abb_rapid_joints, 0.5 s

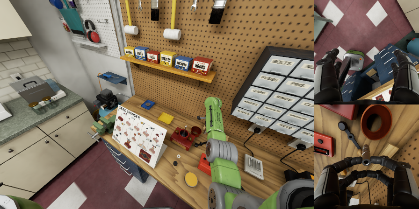R joints 18 22 52 25 29 -121 36, 578 -416 128, -7 -21 -98, 97 -24 -2, 12, tips 18 -14 130, 18 14 130, -18 6 129, -18 -6 130. L joints 78 7 82 26 114 155 -136, 180 668 251, 0 0 -100, 99 15 0, 126, tips 18 74 147, 18 -74 147, -18 -74 147, -18 74 147. Torso joints 830. Base. Head -2 42. Camera 117 -2 804, 75 -3 -66, -4 -100 0
T_ROB_R: MoveAbsJ [18.2,21.5,52.1,24.6,29.1,-121.3,35.7], vmax, fine, tool0;
T_ROB_R: g_MoveTo 11.8;
T_ROB_R: Set_thumb [17.9,-13.9,130.4];
T_ROB_R: Set_index [18.4,13.9,130.1];
T_ROB_R: Set_middle [-18.4,5.9,129.5];
T_ROB_R: Set_ring [-18.4,-5.7,129.6];
T_ROB_L: MoveAbsJ [78.4,7.1,82.5,26.1,113.6,155.5,-135.9], vmax, fine, tool0;
T_ROB_L: g_MoveTo 126.1;
T_ROB_L: Set_thumb [18.4,74.0,146.6];
T_ROB_L: Set_index [18.4,-74.1,146.5];
T_ROB_L: Set_middle [-18.4,-74.1,146.5];
T_ROB_L: Set_ring [-18.4,74.1,146.5];
Set_torso [829.9];
Set_base [0.0,0.0,0.0];
Set_head [-2.3,41.6];

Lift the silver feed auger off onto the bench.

T_ROB_R: MoveAbsJ [20.6,27.9,37.6,22.9,21.5,-106.8,30.6], vmax, fine, tool0;
T_ROB_R: g_MoveTo 0.0;
T_ROB_R: Set_thumb [18.1,-5.6,125.4];
T_ROB_R: Set_index [18.4,1.0,123.2];
T_ROB_R: Set_middle [-18.4,-4.6,122.9];
T_ROB_R: Set_ring [-18.4,5.7,123.0];
T_ROB_L: MoveAbsJ [78.4,7.0,82.4,26.1,113.7,155.4,-136.0], vmax, fine, tool0;
Set_base [0.1,0.0,0.0];
